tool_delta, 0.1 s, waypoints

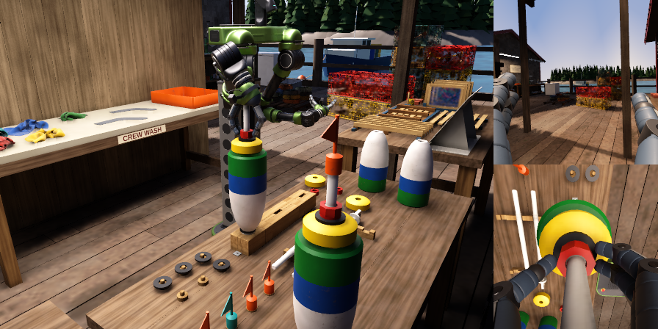R -4 304 1159, -2 100 0, -86 -2 50, 41, tips 0 -30 145, 12 29 146, -12 28 146. L 462 414 2317, 21 -38 90, 98 12 -18, 126, tips 0 75 145, 12 -74 147, -12 -74 147. Base. Camera 726, 0 34 94, 100 1 0

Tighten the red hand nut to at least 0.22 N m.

R499498500501500440497t500503501i500496500m500496500 L500501500500500501500 B500500500
